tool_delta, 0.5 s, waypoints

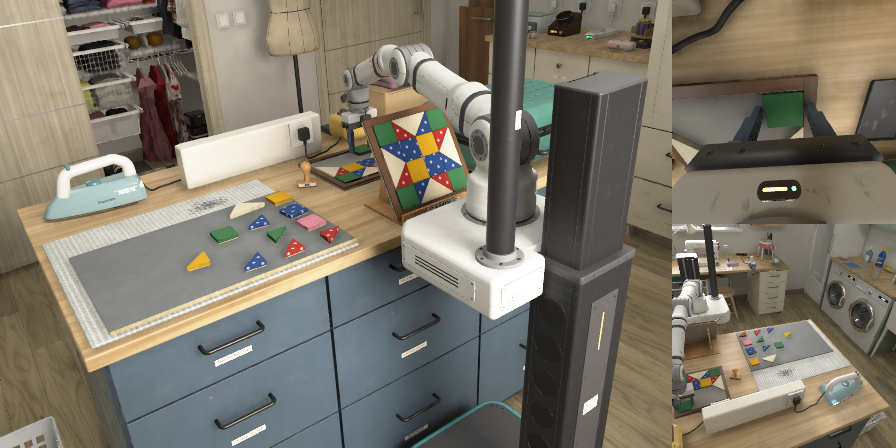R 30 666 1884, 0 100 0, 83 0 56, 62. Base. Camera 683, -3 45 89, 100 8 0

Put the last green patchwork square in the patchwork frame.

R489474454500500500507 B500500500
